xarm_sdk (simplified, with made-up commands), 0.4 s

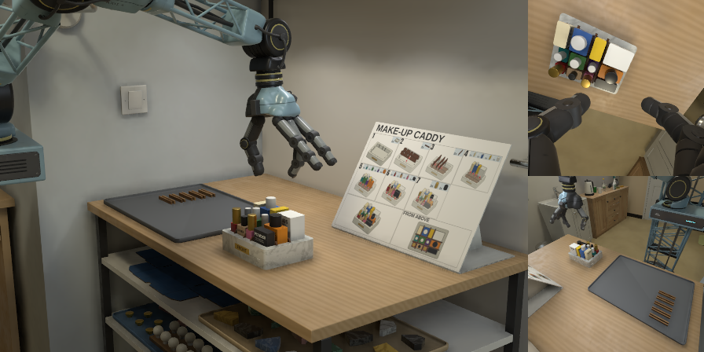R 610 -386 218, 3 -9 -100, 42 -90 9, 67, tips 0 -46 176, 30 124 157, 0 44 178, -30 125 157. Camera -156 -1680 544, 48 85 -22, 87 -50 -1
arm.set_servo_cartesian([609.6, -385.9, 218.0, 174.8, 0.6, 24.8])
arm.set_gripper_position(373)
arm.move_thumb(0.0, -46.1, 176.1)
arm.move_index(30.3, 124.2, 156.9)
arm.move_middle(0.0, 44.1, 178.2)
arm.move_ring(-30.3, 125.0, 156.7)

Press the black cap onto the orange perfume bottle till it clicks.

arm.set_servo_cartesian([610.1, -385.6, 238.1, 175.0, 0.7, 24.8])
arm.set_gripper_position(376)
arm.move_thumb(0.0, -46.4, 175.7)
arm.move_index(30.3, 124.3, 156.8)
arm.move_middle(0.0, 44.3, 178.2)
arm.move_ring(-30.3, 124.4, 157.2)
